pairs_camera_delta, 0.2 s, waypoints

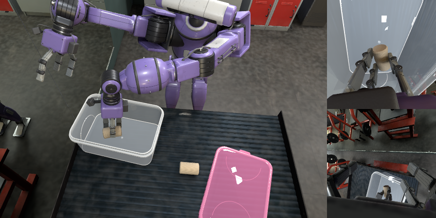R -405 -117 868, -37 86 35, 14 -32 94, 128. L -214 85 1005, -12 72 68, 17 69 -70, 39. Camera 932, 0 -58 -81

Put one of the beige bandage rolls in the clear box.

R: position x=+0 y=+0 z=+0 grip=+1 | L: position x=+2 y=+14 z=+12 grip=-2
